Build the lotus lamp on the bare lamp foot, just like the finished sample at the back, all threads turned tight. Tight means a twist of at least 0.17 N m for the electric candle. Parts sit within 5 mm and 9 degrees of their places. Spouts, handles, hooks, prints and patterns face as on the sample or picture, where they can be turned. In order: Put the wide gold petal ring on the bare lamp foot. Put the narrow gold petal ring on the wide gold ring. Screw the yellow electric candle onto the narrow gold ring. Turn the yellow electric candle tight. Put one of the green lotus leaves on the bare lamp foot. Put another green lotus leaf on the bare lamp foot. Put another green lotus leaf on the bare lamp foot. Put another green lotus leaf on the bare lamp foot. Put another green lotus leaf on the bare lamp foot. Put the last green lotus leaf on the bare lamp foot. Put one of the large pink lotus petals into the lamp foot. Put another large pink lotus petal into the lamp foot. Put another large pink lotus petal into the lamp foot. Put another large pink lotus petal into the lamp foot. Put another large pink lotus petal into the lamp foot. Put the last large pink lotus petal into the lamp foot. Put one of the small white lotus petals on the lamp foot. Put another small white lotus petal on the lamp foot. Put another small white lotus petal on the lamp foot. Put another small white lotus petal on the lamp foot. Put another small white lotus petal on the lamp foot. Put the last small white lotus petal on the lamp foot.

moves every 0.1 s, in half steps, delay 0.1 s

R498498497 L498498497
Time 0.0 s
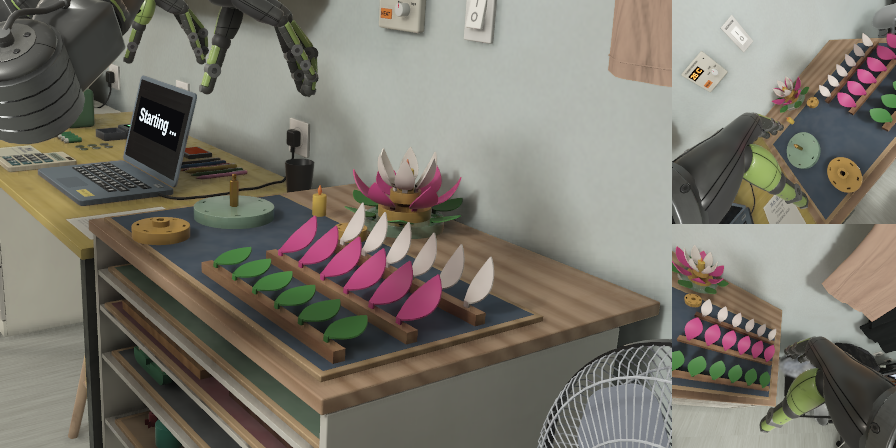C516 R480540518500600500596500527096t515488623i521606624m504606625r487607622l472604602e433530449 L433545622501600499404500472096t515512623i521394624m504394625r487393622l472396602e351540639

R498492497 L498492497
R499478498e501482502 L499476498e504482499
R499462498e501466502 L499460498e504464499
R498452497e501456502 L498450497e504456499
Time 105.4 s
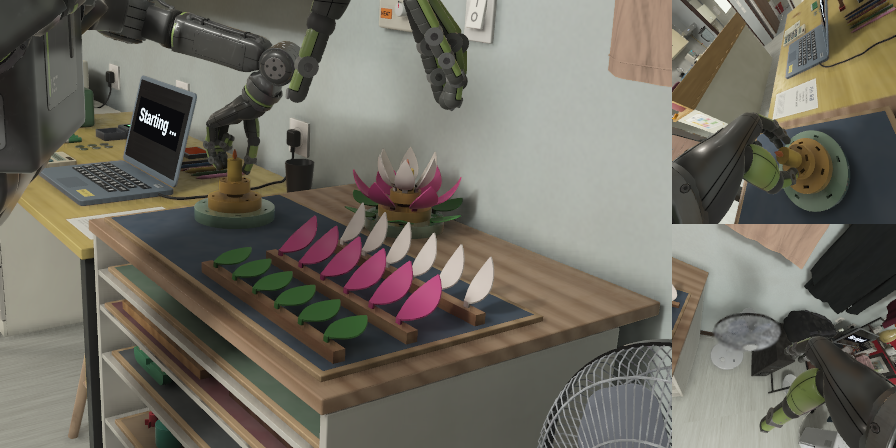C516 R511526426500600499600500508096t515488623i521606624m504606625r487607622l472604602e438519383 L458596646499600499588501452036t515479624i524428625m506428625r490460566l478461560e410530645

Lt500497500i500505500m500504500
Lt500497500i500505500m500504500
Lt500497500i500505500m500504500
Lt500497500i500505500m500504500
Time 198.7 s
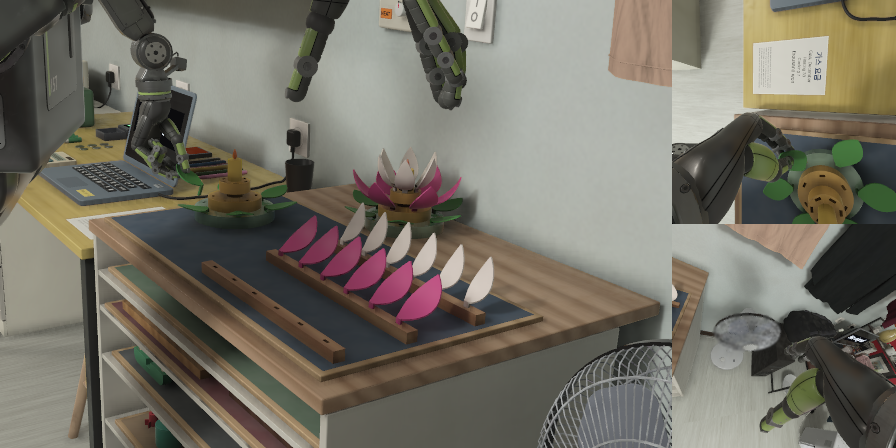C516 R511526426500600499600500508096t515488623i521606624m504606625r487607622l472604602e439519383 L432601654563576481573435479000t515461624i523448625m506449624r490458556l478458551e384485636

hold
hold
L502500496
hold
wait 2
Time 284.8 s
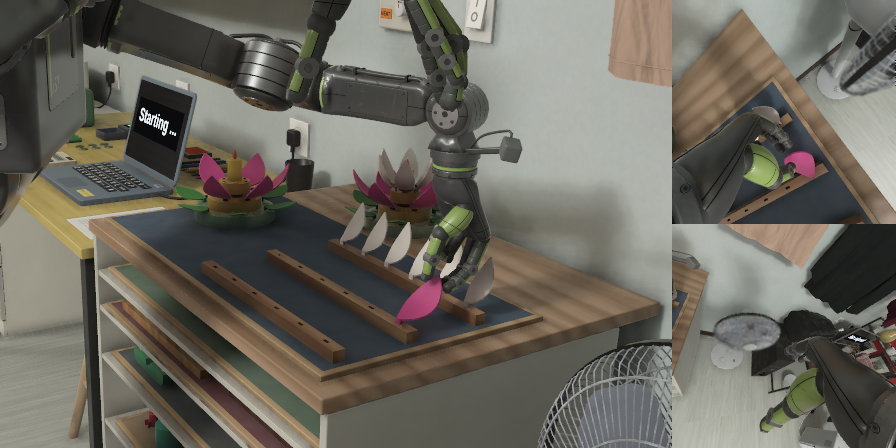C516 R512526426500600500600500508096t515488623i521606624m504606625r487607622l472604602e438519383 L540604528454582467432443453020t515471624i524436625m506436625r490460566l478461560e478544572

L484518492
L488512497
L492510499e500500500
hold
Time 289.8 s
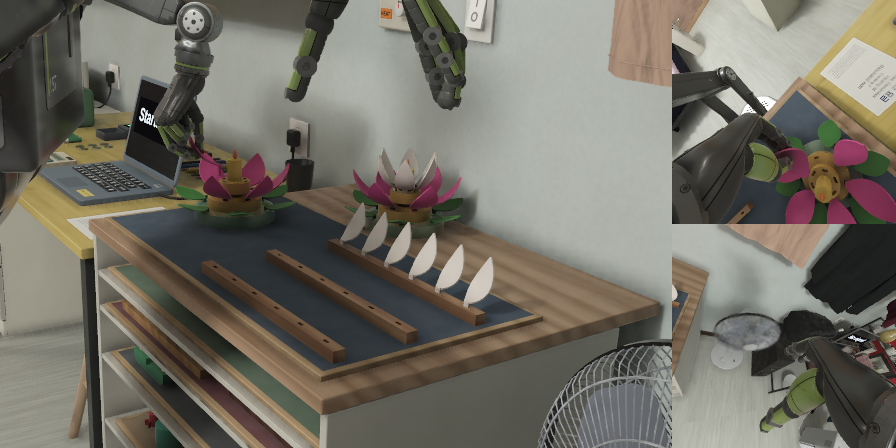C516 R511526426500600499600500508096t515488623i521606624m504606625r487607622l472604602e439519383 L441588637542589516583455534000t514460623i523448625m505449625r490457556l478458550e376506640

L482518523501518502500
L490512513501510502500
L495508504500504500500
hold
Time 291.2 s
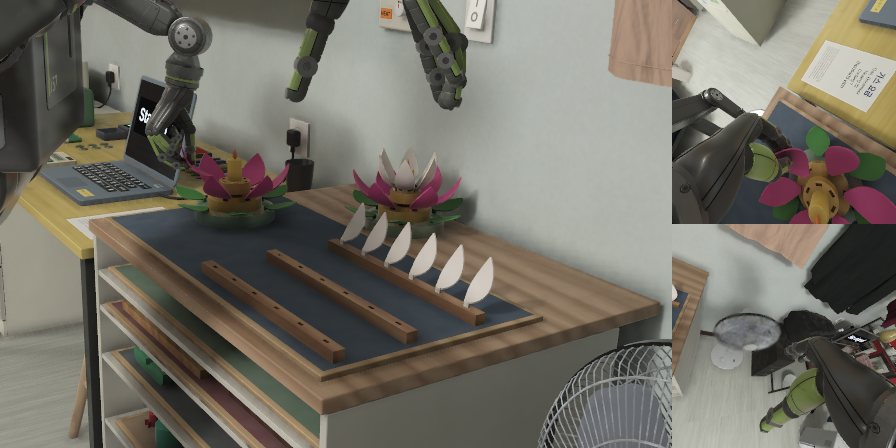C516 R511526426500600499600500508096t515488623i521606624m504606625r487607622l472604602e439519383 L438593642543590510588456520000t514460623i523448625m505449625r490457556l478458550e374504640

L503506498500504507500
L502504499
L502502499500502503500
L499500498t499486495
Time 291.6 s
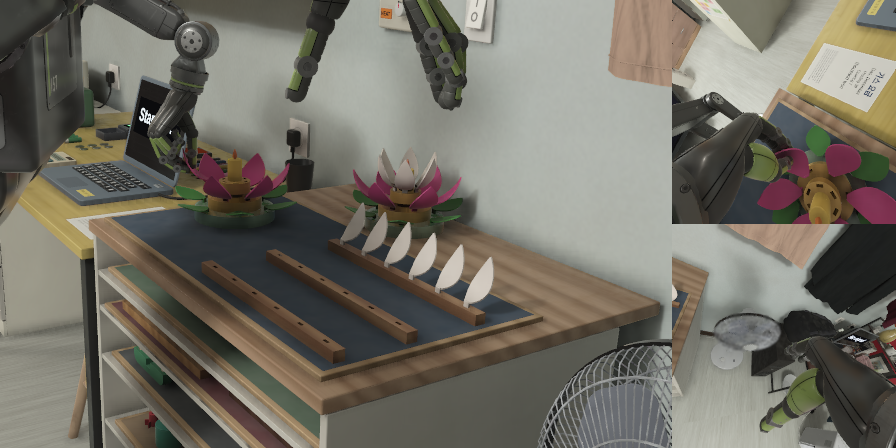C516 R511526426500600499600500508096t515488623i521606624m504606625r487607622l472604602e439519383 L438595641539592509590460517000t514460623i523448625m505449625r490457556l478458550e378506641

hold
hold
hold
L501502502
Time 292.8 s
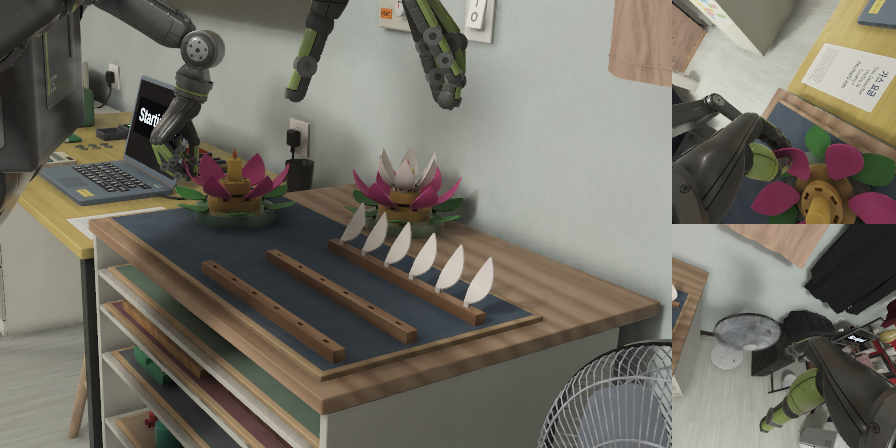C516 R511526426500600499600500508096t515488623i521606624m504606625r487607622l472604602e439519383 L439598641535593508592464518000t514460623i523448625m505448625r490457556l478458550e381508642

L500502500498500504500
hold
hold
hold
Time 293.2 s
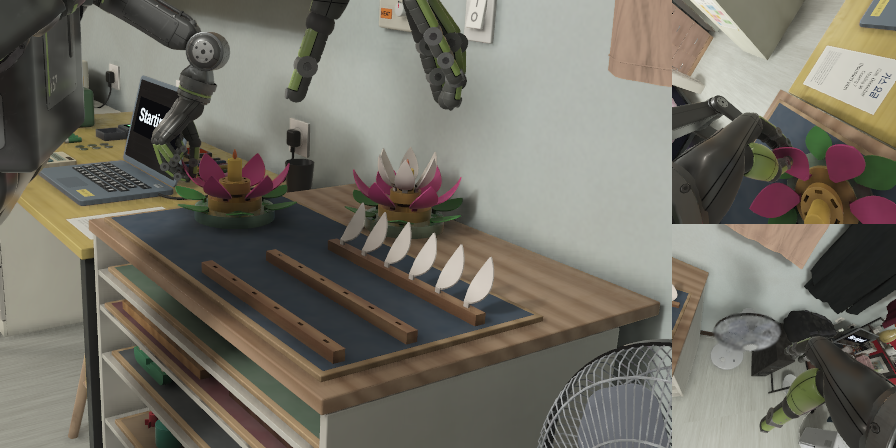C516 R511526426500600499600500508096t515488623i521606624m504606625r487607622l472604602e439519383 L438599641532594507593467518000t514460623i523448625m505448625r490457556l478458550e383509643

L504502505493496518500t502476489i497511495m500514492r500501501l501500501
L509502508487492532500t504465480i496517491m499519487
L509502506490492530500t505465480i496518491m499520487
L507504502496494521500m499521486
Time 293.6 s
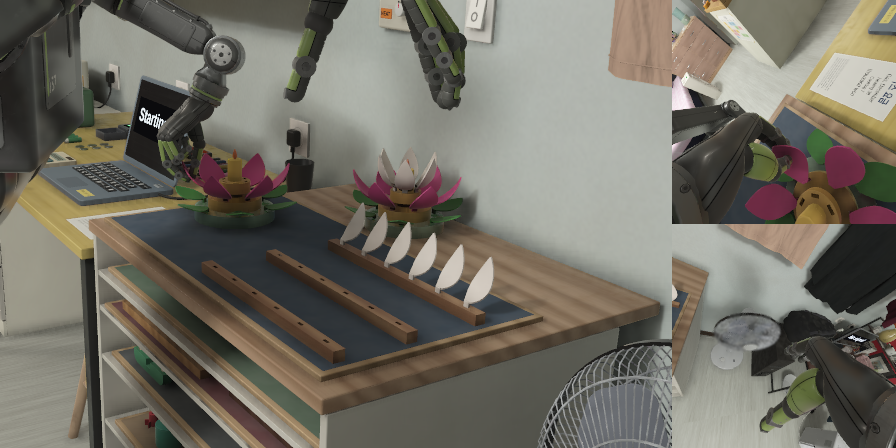C516 R511526426500600499600500508096t515488623i521606624m504606625r487607622l472604602e439519383 L439599642518598502596482523000t513458623i522448625m505448625r490457556l478458551e389513645

L503506500498494517500t505467481m498521486r500499499
L500508500499494516500
L501510502
L500512503500496503500
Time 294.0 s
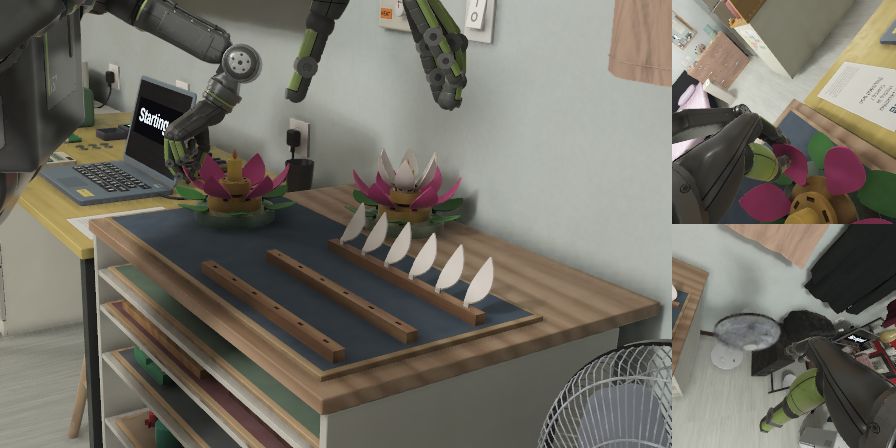C516 R511526426500600499600500508096t515488623i521606624m504606625r487607622l472604602e439519383 L439600642506600501596494527000t513458622i523448625m506447626r490457556l478458551e395517646

L497512502
L496512501
L496512501
L498512501
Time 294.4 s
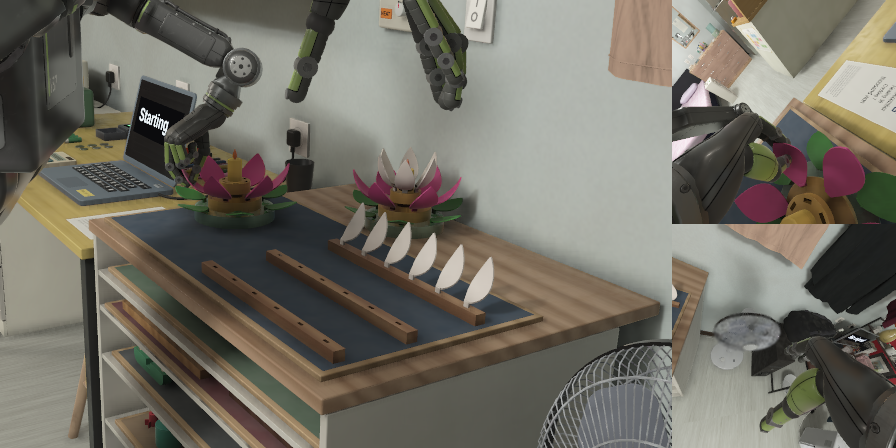C516 R511526426500600500600500508096t515488623i521606624m504606625r487607622l472604602e439519383 L439602642506600501596494529000t513457622i523448625m506447626r490457556l478458551e396518646

Lt506468483i495519490m497523485
hold
hold
Lt502483493i496510496m498513493
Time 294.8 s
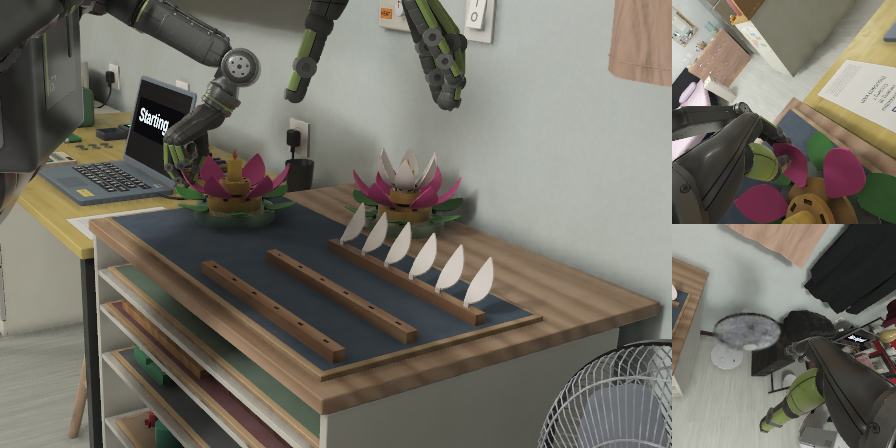C516 R511526426500600500600500508096t515488623i521606624m504606625r487607622l472604602e439519383 L439602642507600501595493529000t514458622i525448625m507447626r490457556l478458551e396518646

L498508501t499500500i499500500m499500500
L500504500t500502500i500498500m500498500
L500502500t500504500i500497500m501497500
L500498500t500511501i501491500m501490499r500501502l500501501
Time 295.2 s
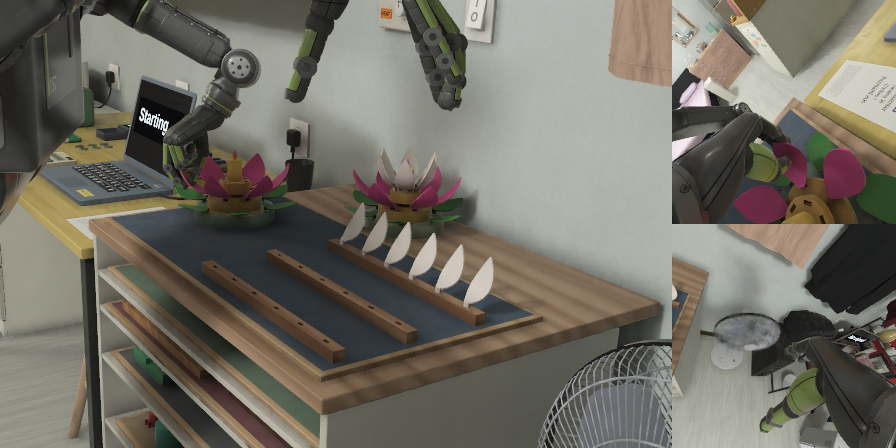C516 R511526426500600499600500508096t515488623i521606624m504606625r487607622l472604602e439519383 L438602642506600501596494529000t513459622i525444626m506444627r490457556l478458551e396518646

L499496498502500499500t501514501i500490499m500489498r500502505l500500503
L495492496503502490500t502510502i499493500m500493499r500501504l500501504
L489488496506504481500t501503501i499498500m500499500r500503504
L482486496508506471500r500502504l501503504
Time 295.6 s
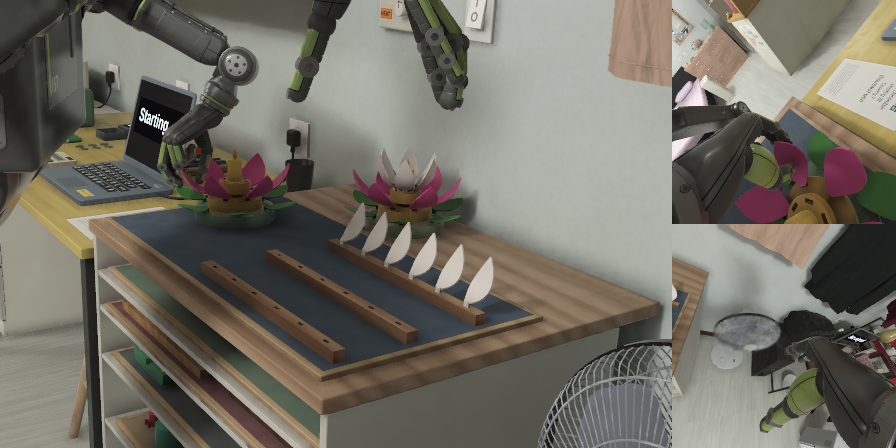C516 R512526426500600499600500508096t515488623i521606624m504606625r487607622l472604602e439519383 L438601641513599503595486527023t515472624i524435625m506434625r490459561l478459555e392515645

L479482496511506464500l501502503
L478476494511506462500m500501500r500500502l501501503e417452472
L480468493510506463500r500500502e414454465
L482456493506504468500
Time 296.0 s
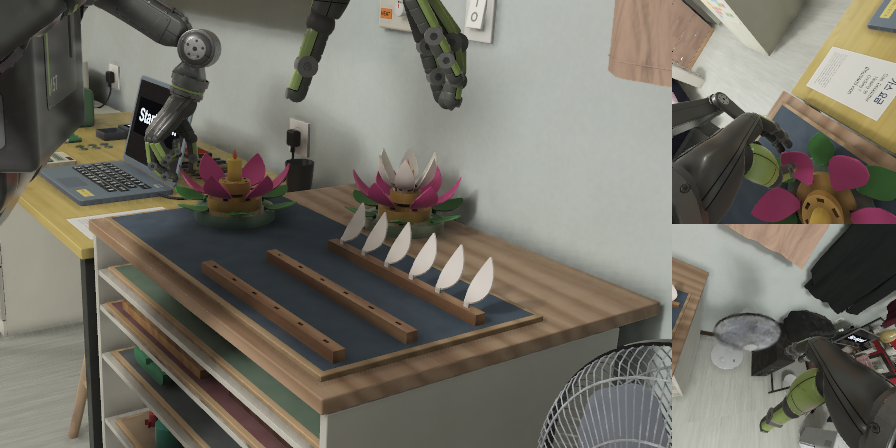C516 R511526426500600499600500508096t515488623i521606624m504606625r487607622l472604602e439519383 L435597641537592509590462521021t514471624i524435625m506435626r490460564l479461558e380507642

L486446495505502476500r500499501l500500501
L493442498502500486500
L497444500
L500458500
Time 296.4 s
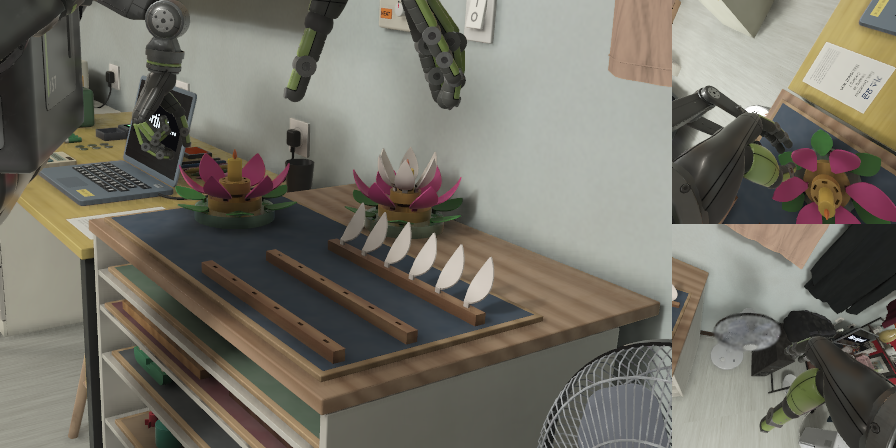C516 R511526426500600499600500508096t515488623i521606624m504606625r487607622l472604602e439519383 L433585640551585512583448519020t514471624i524435625m506436626r490460566l479461559e365499634

L501476502
L501488502
hold
hold
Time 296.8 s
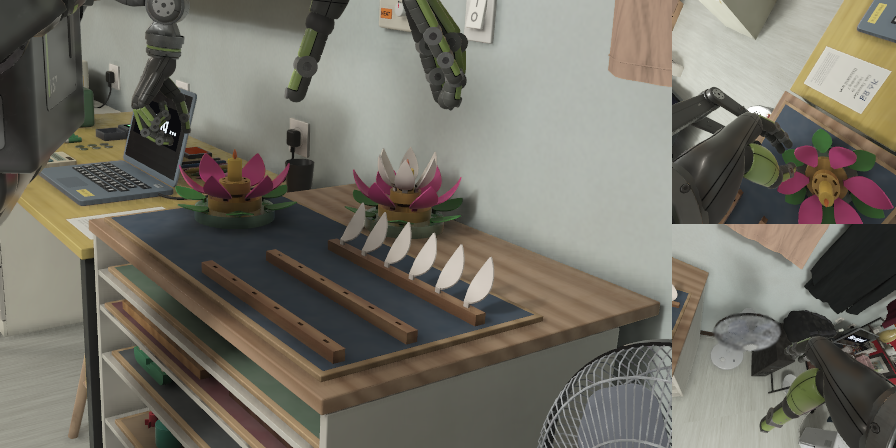C516 R511526426500600499600500508096t515488623i521606624m504606625r487607622l472604602e439519383 L433580640551585511583448519020t514471624i524435625m506436626r490460566l479461560e363497632

hold
B502496502
B508485510
L502498496 B515472519
B520463524
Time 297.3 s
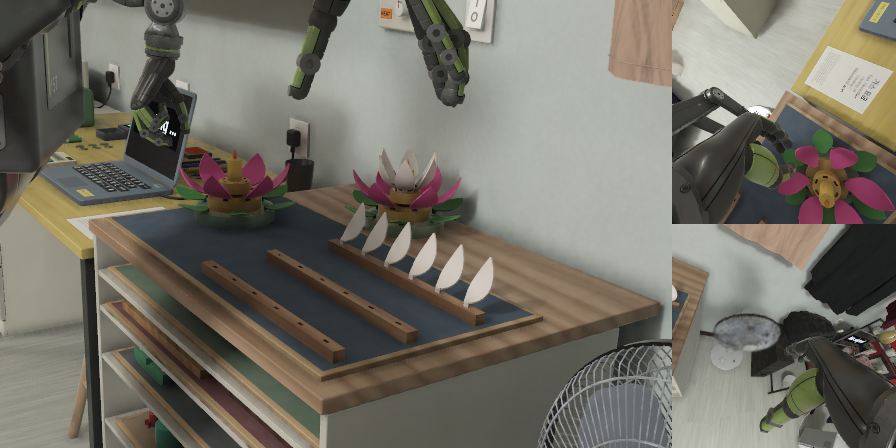C516 R513525426500600499600500510096t515488623i521606624m504606625r487607622l472604602e442519381 L433581640551585511583448520020t514471624i524435625m506436626r490460566l479461560e363497629

B521462524
B517468520
B510482512
hold
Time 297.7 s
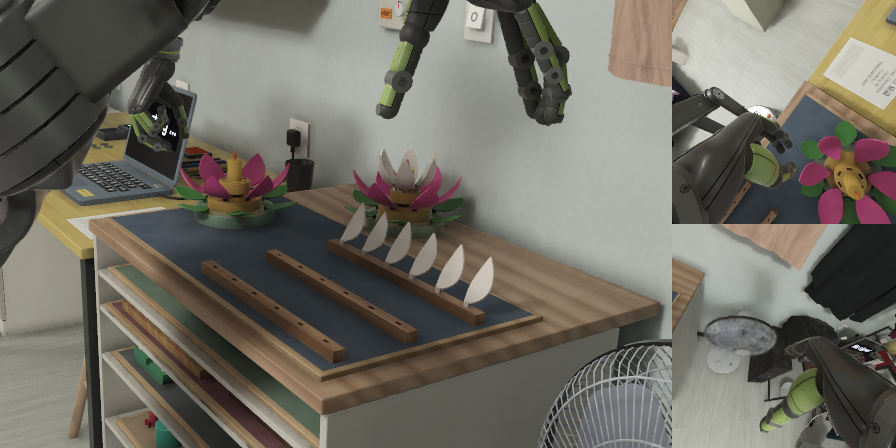C516 R531527416499600500599501516096t515488623i521606624m504606625r487607622l472604602e461519369 L436579624549586516582448525020t514471624i524435625m506436626r490460566l479461560e365497612

hold
hold
hold
hold
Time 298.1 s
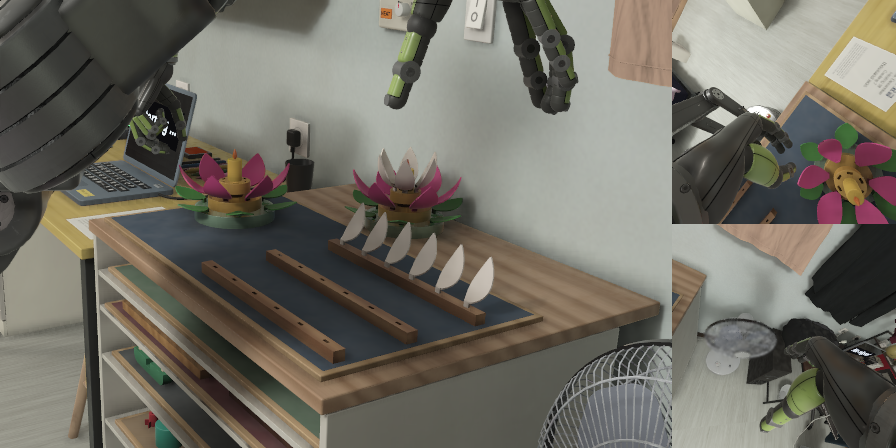C516 R530525421501600499598500517096t515488623i521606624m504606625r487607622l472604602e463519369 L434581627550585516581448527020t514471624i524435625m506436626r490460566l479461560e365497610

hold
hold
hold
hold
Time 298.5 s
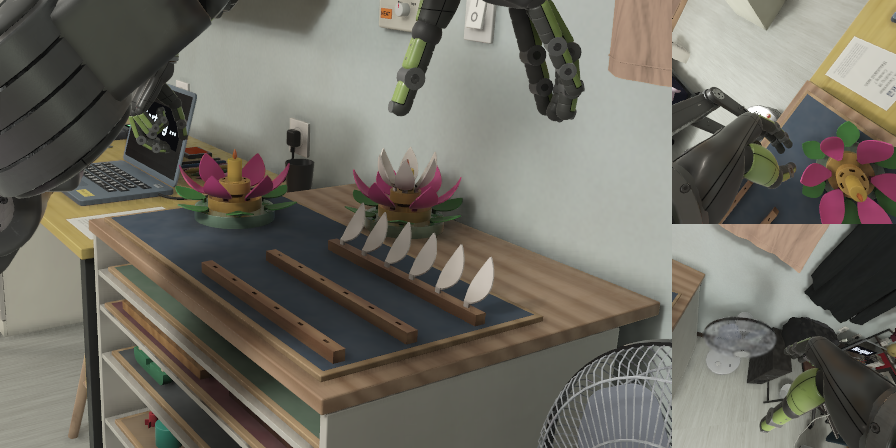C516 R531527418500600500599500517096t515488623i521606624m504606625r487607622l472604602e463519369 L435580625549585516581448526020t514471624i524435625m506436626r490460566l479461560e365497610

hold
L503500498500496500500
L509498496500490500500
L516500495501482502500
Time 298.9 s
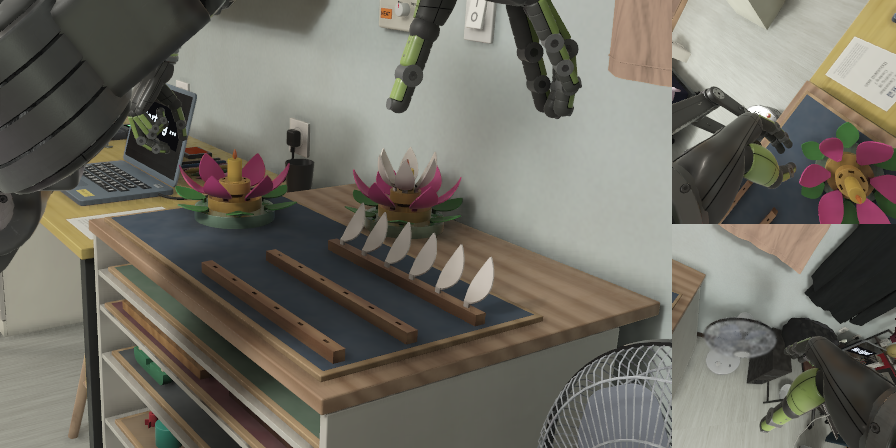C516 R531526419500600499599500517096t515488623i521606624m504606625r487607622l472604602e463519369 L435580625549585516581448527020t514471624i524435625m506436626r490460566l479461560e365497611

L522502493500474503500
L530504490498466501500
L537504490498456501500
L548504487500446503500
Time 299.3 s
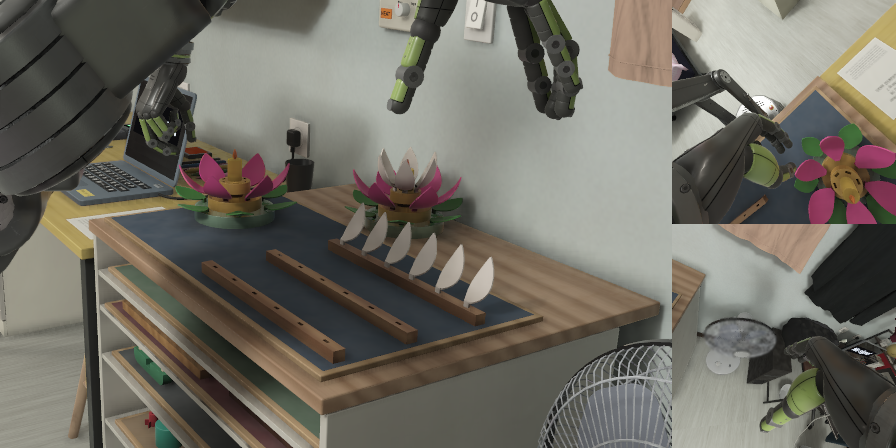C516 R531526418500600499599500517096t515488623i521606624m504606625r487607622l472604602e463519369 L439581624544586525575449543020t514471624i524435625m506436626r490460566l479461560e370499615

L555504484500438503500
L561506484498430501500
L565508484498426501500
L567508482498424501500
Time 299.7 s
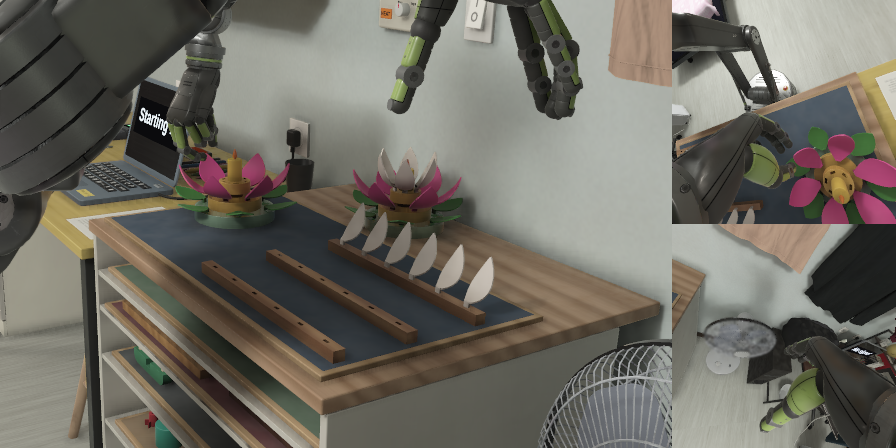C516 R531526419500600499599500517096t515488623i521606624m504606625r487607622l472604602e463519369 L451582621527587541548451573020t514471624i524435625m506436626r490460566l479461560e382506622

L565506484498422501500
L566506485497422500500
L566506485497424500500
L565506486496424498500
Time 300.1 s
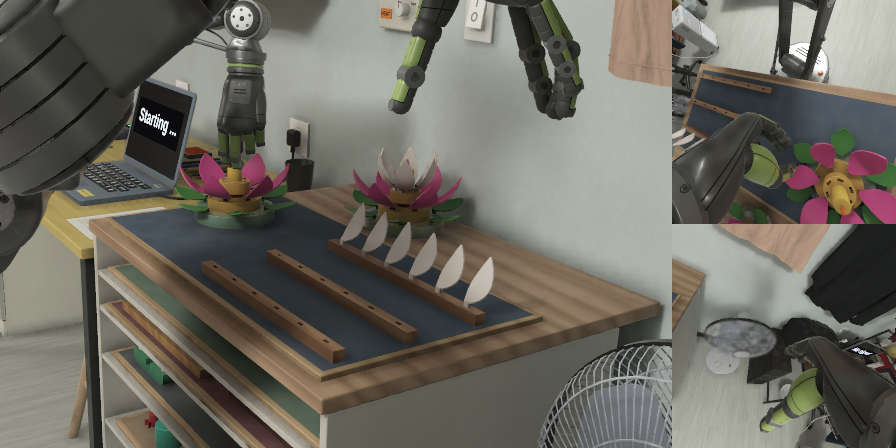C516 R531526419500600499599500517096t515488623i521606624m504606625r487607622l472604602e463519369 L465584618500588547500453588020t514471624i524435625m506436626r490460566l479461560e396516627

L565506486498424497500
L565506486499424498500
L563506488499424498500
L562506489499424496500e542518499
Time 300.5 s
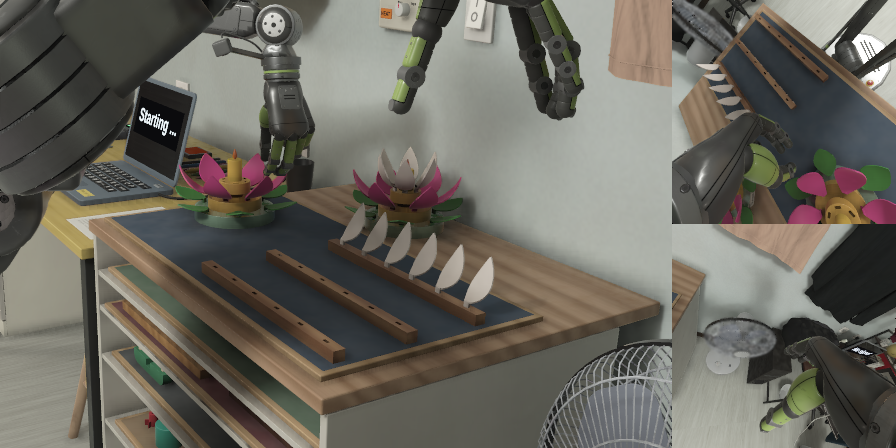C516 R531526419500600499599500517096t515488623i521606624m504606625r487607622l472604602e463519369 L480587614472590534446456571020t514471624i524435625m506436626r490460566l479461560e411526628

L562506489499424496500e540516497
L562506489499424496500e544520495
L562506489499424496500e542522493
L560506490501424494500e544518492
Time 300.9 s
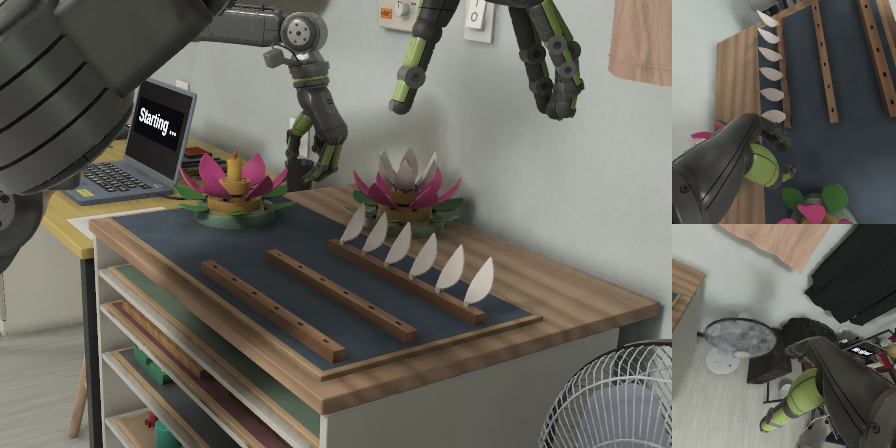C516 R531526419500600499599500517096t515488623i521606624m504606625r487607622l472604602e462519369 L493588611461591516417458536020t514471624i524435625m506436626r490460566l479461560e418529628

L557508490502424496500e546514491
L554506489502430496500e544516489
L547504490502436496500
L541504492500444497500
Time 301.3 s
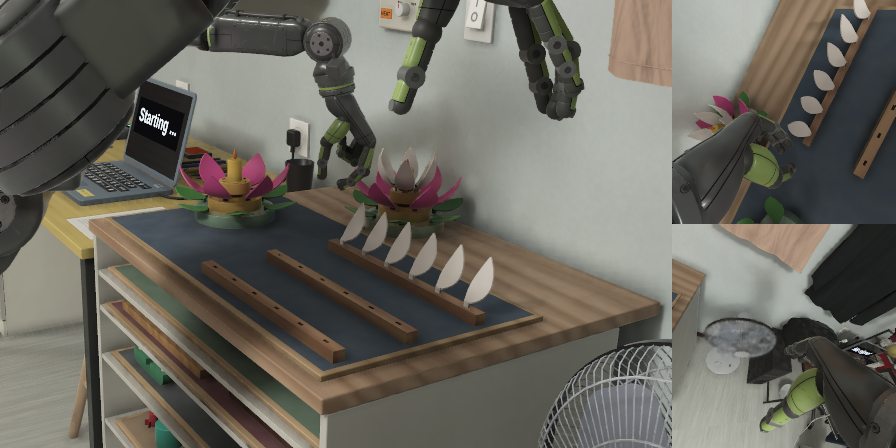C516 R531526419500600499599500517096t515488623i521606624m504606625r487607622l472604602e463519369 L506590608461592494409460486020t514471624i524435625m506436626r490460566l479461560e428533626

L534502492500454497500
L526502495500464497500
L518504497502474499500
L510506497502484499500
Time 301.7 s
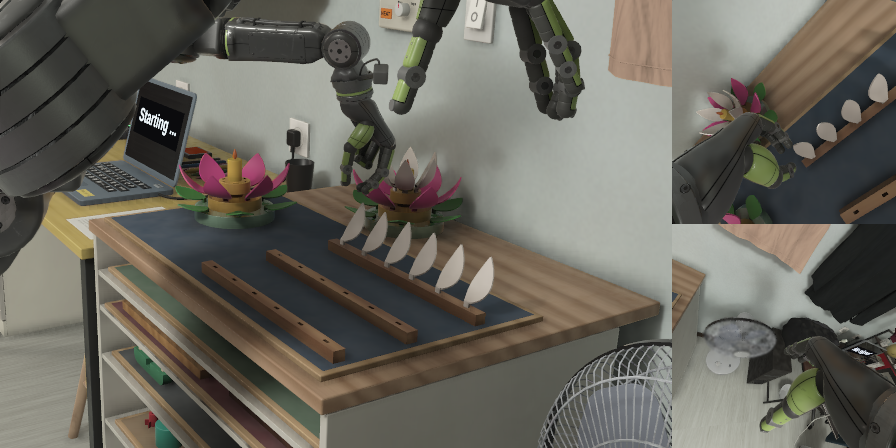C516 R531526418500600499599500517096t515488623i521606624m504606625r487607622l472604602e463519369 L514591606467592480420462454020t514471624i524435625m506436626r490460566l479461560e435536623

L503510498502490499500
L500510500
L500506500
L497502500
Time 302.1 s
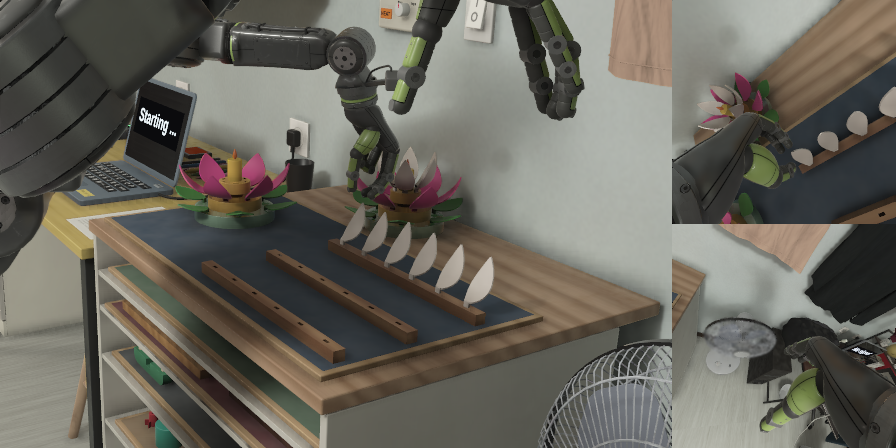C516 R531526418500600499599500517096t515488623i521606624m504606625r487607622l472604602e463519369 L516593605469593479424463447020t514471624i524435625m506436626r490460566l479461560e437537622

L497500500
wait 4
L497498500
hold
hold
L499506498
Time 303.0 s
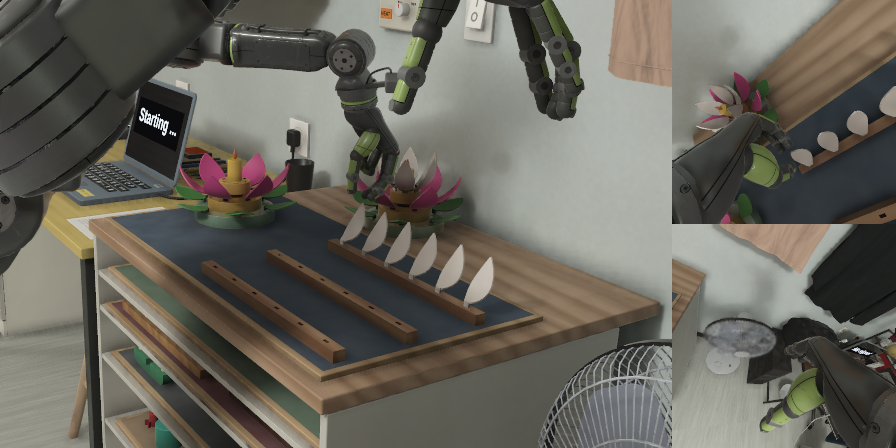C516 R531526418500600499599500517096t515488623i521606624m504606625r487607622l472604602e463519369 L516594605469593479424463447020t514471624i524435625m506436626r490460566l479461560e437537622

L500516497
L502528499499500498500
L502536499
L498536497
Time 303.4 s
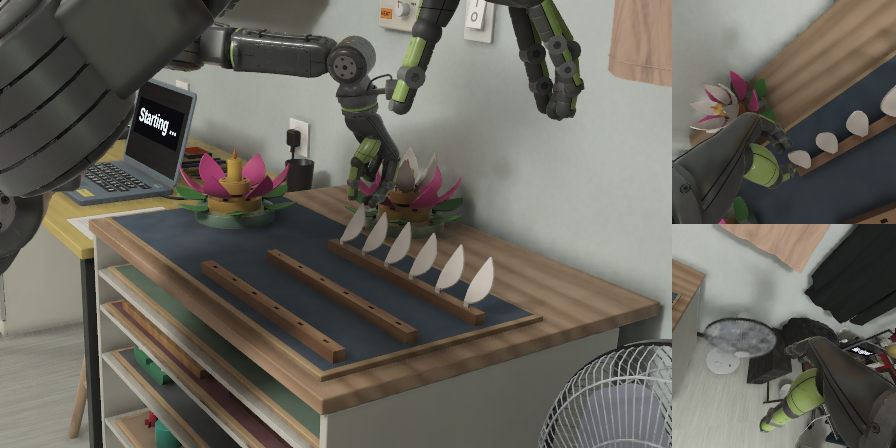C516 R531526418500600499599500517096t515488623i521606624m504606625r487607622l472604602e463519369 L517598605470593478424463447020t514471624i524435625m506436626r490460566l479461560e437539622

L495530496
L492526496
L492522496
L494514495
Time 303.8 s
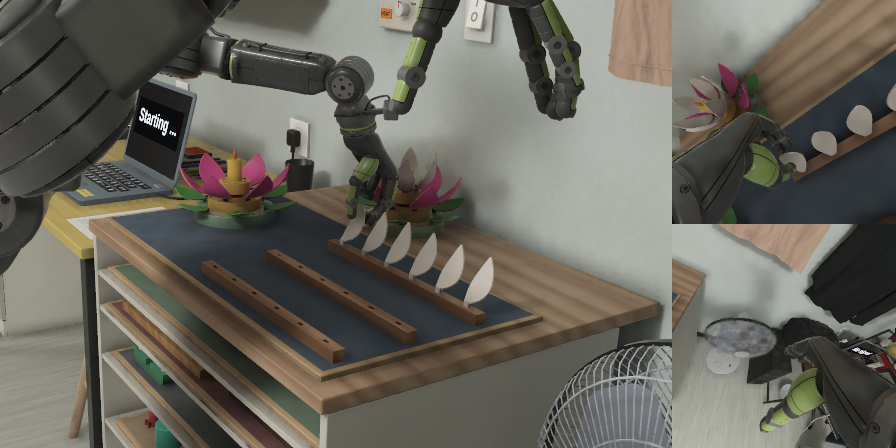C516 R531526419500600499599500517096t515488623i521606624m504606625r487607622l472604602e463519369 L516605604470593478424463447020t514471624i524435625m506436626r490460566l479461560e437541621

L495508496
hold
hold
hold
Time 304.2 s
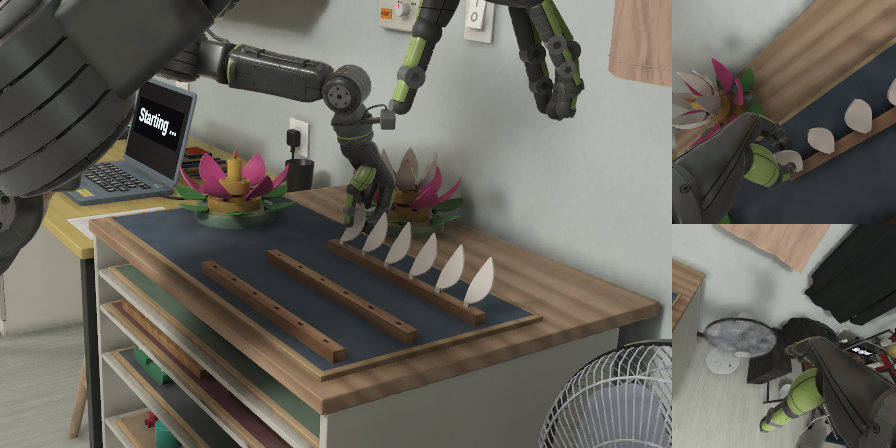C516 R531526418500600499599500517096t515488623i521606624m504606625r487607622l472604602e463519369 L515608603470593478424463447020t514471624i524435625m506436626r490460566l479461560e436542621

Lt501495500i500504500m500506500
hold
Lt500495500i500505500m500506500
Lt500496500i500505500m500506500
L500498500498500501500t500496500i500505500m500506500
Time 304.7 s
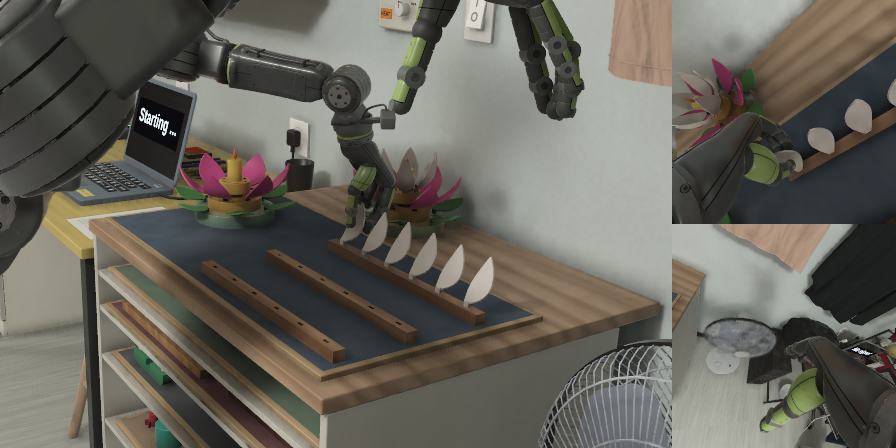C516 R531526418500600499599500517096t515488623i521606624m504606625r487607622l472604602e463519369 L515608603470593478424463447011t515466624i524439625m506441626r490460566l479461560e436542621

Lt500496500i500505500m500506500
Lt500496500i499505500
Lt500496500i499505500
Lt500498499i499501499m500503498
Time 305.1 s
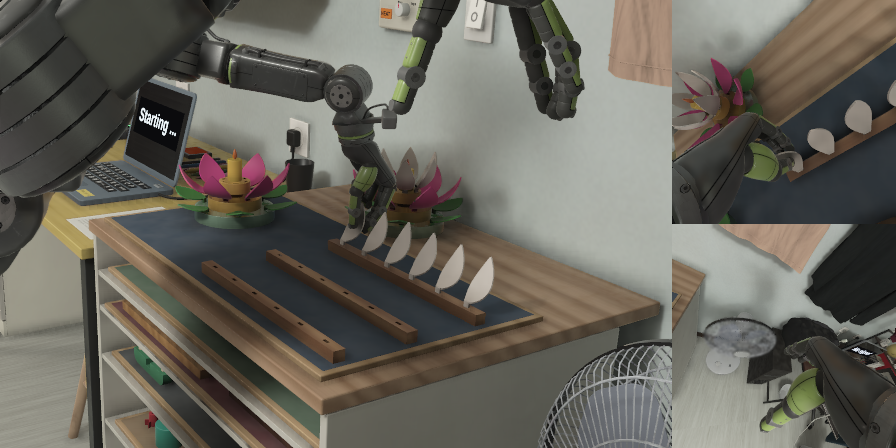C516 R531526418500600499599500517096t515488623i521606624m504606625r487607622l472604602e463519369 L515608603469592477424462448000t515462625i524446626m507448626r490460566l479461560e437542621

Lt500494497i499502498m499505497r500500499l500500499
L497496500t501490496i499503498m499506497r500500497l501500497
L498490501t501489496
L498474501503500498500r500500497l501499497
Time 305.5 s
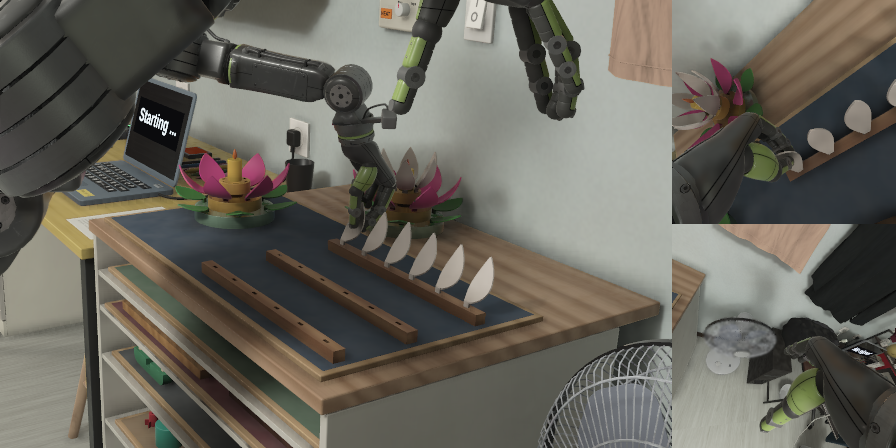C516 R531526418500600499599500517096t515488623i521606624m504606625r487607622l472604602e463519369 L515608603469592477424462448000t515461624i523448624m506449625r490460564l479461558e437542621

L497458502505500494500r500500497l501500497
L494440502504504495500l500500498
L491428502500508497500r500500497l500500498
L486430505502516499500e484468512
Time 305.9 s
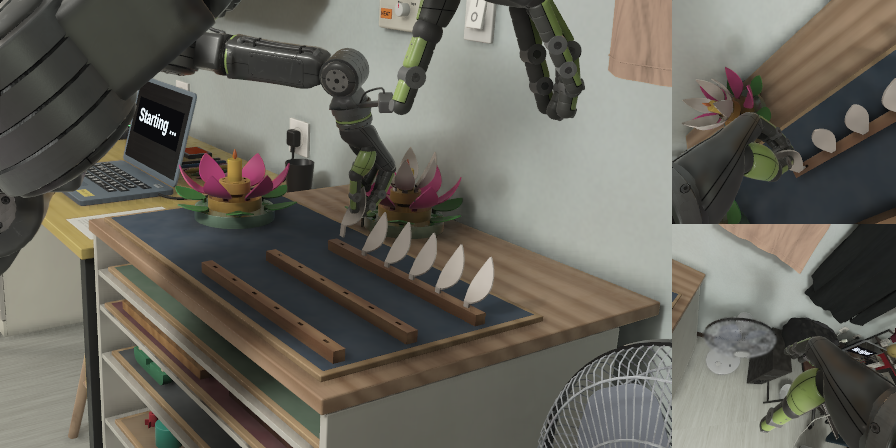C516 R531526418500600499599500517096t515488623i521606624m504606625r487607622l472604602e463519369 L515599604472594480422466448000t515460624i523447625m506449625r491460561l479461555e435539622

L479442508500526500500r500499497l500499498
L471462512500536500500
L464480515500544500500
L456486518499554498500t500491497r499499499l500499499
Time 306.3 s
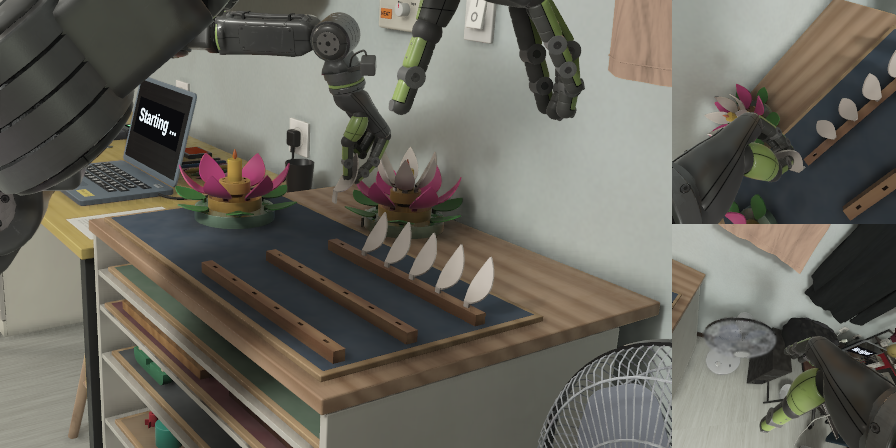C516 R531526418500600499599500517096t515488623i521606624m504606625r487607622l472604602e462519369 L510587606469594488412467467000t515460624i523447625m506449625r491459557l479460552e427532626

L450484520499562498500
L444484522499568498500
L440484523499574498500r500499499l500499499
L438482524499578498500
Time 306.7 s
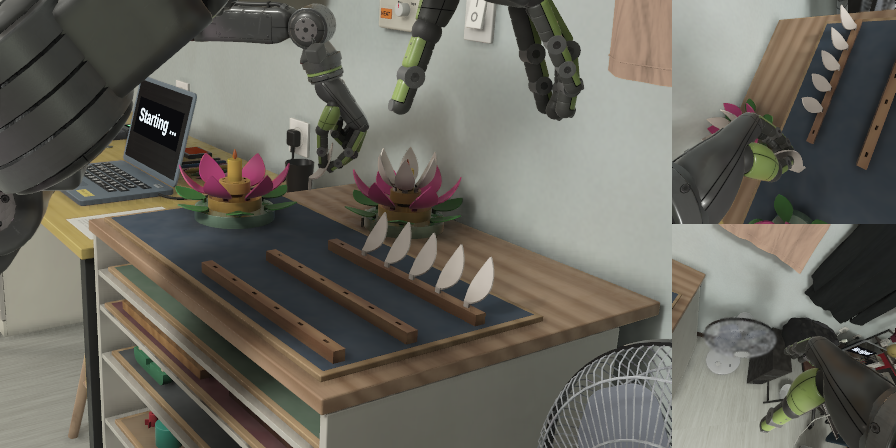C516 R531526419500600499599500517096t515488623i521606624m504606625r487607622l472604602e462519369 L500584611468595501406468505000t515460624i523447625m506449625r490458557l478459552e418529628

L438482524499578498500
L436482525499576498500
L436482525499576498500
L436482528496578498500
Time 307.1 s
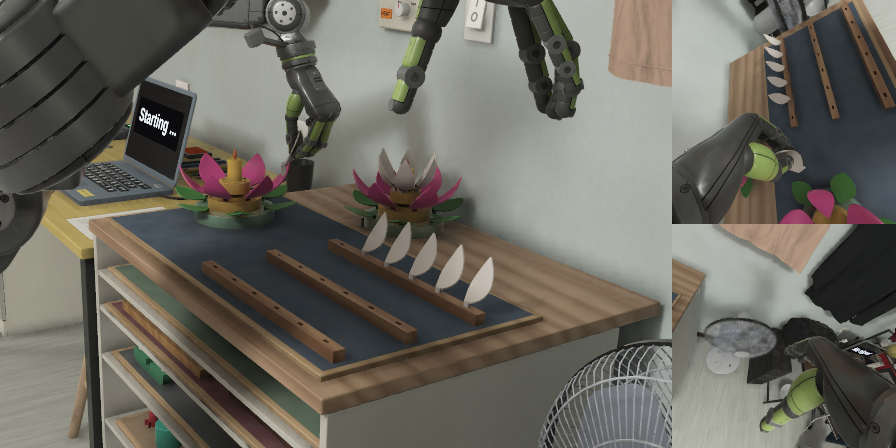C516 R531526419500600499599500517096t515488623i521606624m504606625r487607622l472604602e462519369 L487581617475595518424469557000t515460624i523447625m506449625r490458556l478458551e408523628

L436482528497578500500
L436484528499578498500
L436484528497576500500
L435482526497576500500
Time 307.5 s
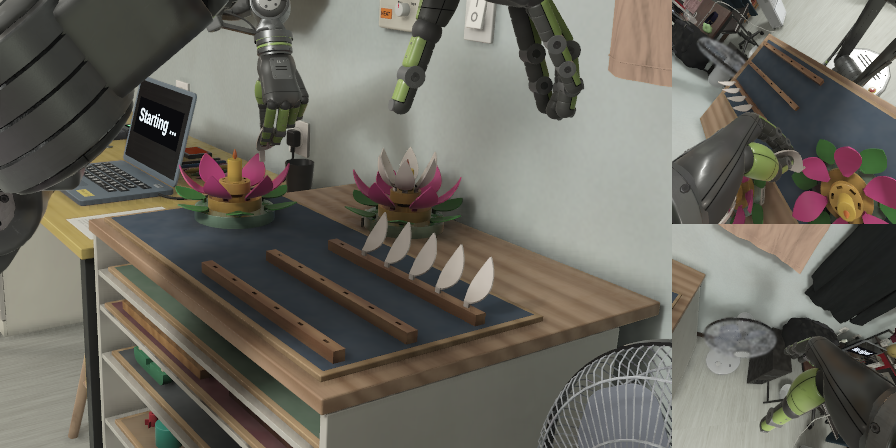C516 R531526419500600499599500517096t515488623i521606624m504606625r487607622l472604602e463519369 L474577624490596528468471590000t515460624i523447625m506449625r490458556l478458551e400518628

L438484527497576500500
L439496528498576501500
L440512527498572501500e478496497
L447532522498564501500e481494494
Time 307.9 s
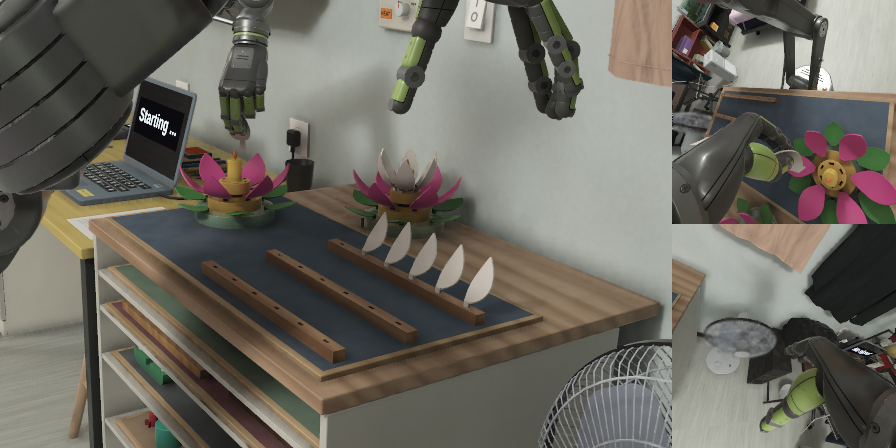C516 R531526419500600499599500517096t515488623i521606624m504606625r487607622l472604602e463519369 L461575630507596527522472593000t515460624i523447625m506449625r490458556l478458551e394514627

L456544521498556501500e488492497
L462542519498548501500
L471530514500538500500
L477516510500528500500
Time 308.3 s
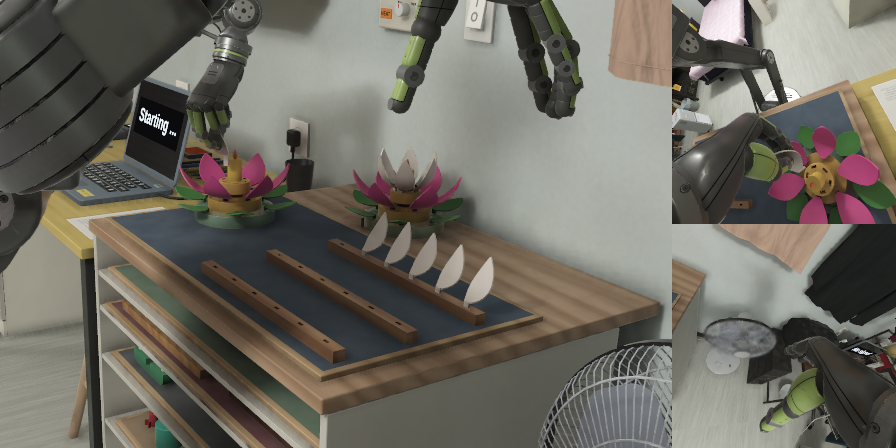C516 R531526419500600499599500517096t515488623i521606624m504606625r487607622l472604602e463519369 L450584635518596520563473573000t515460624i523447625m506449625r490458556l478458551e390512626

L485506506500518500500
L491504502500510500500
L496504501
Lm500506497r500499500
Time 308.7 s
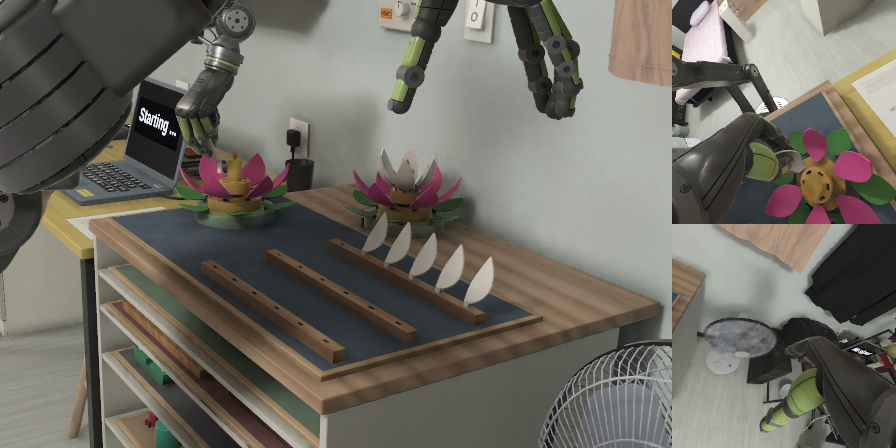C516 R531526419500600499599500517096t515488623i521606624m504606625r487607622l472604602e463519369 L447586636520596518571473565000t515460624i523447625m506449625r490458556l478458551e390512625

hold
hold
hold
L504504499502506503500
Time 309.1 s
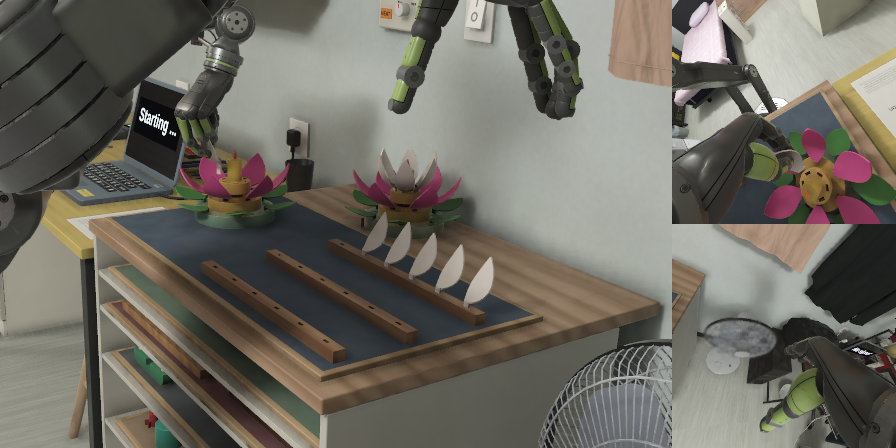C516 R531526419500600499599500517096t515488623i521606624m504606625r487607622l472604602e463519369 L447587637520596518571473565000t515460624i523447625m507449625r490457556l478458551e390512625

L510508503505510506500
L510508503506510508500
L507506502506508505500
L503502500504506502500
